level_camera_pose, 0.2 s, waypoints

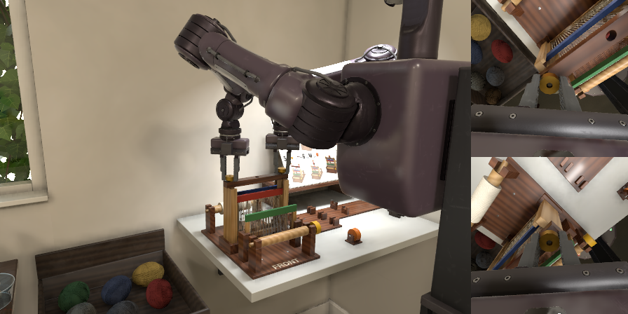R 158 286 1130, 0 100 0, 98 0 -22, 27. L -17 284 1031, 0 100 0, 97 0 -25, 27. Base. Camera 537, 0 21 98, 100 0 0
R539572532500600500598500478027 L496571508500600500597500475027 B500500500

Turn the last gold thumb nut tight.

R539572532500600500576500435019 L496571508500600500574500433019
